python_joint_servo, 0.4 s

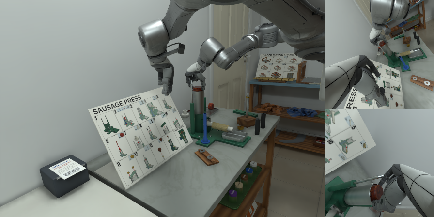R joints 96 3 -86 86 49 -95 77, 612 204 983, 18 -41 -90, 95 31 5, 27, tips 13 19 134, 17 77 135, 7 48 68, -11 46 60. L joints 77 115 -83 125 121 -43 -30, 471 466 1023, 0 0 -100, -71 70 0, 20, tips 16 -25 122, 17 -76 123, 7 -47 80, -11 -43 71. Torso joints 691. Base. Camera -173 886 1202, 82 -49 -30, -53 -84 -7
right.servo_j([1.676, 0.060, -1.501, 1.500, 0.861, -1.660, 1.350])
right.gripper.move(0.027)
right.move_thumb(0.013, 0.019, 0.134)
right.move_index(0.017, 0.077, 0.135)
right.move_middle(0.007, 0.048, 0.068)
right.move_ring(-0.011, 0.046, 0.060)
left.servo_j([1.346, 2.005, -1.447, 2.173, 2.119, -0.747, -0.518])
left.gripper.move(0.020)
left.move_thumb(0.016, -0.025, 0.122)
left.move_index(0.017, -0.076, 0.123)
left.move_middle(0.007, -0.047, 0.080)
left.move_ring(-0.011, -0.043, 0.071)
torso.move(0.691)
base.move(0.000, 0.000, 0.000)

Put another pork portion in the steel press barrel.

right.servo_j([1.699, 0.019, -1.538, 1.464, 0.857, -1.700, 1.328])
right.gripper.move(0.012)
right.move_thumb(0.013, 0.032, 0.132)
right.move_index(0.018, 0.063, 0.132)
right.move_middle(0.007, 0.048, 0.069)
left.servo_j([1.346, 2.005, -1.446, 2.174, 2.118, -0.747, -0.516])
left.gripper.move(0.019)
base.move(0.000, 0.000, -0.001)
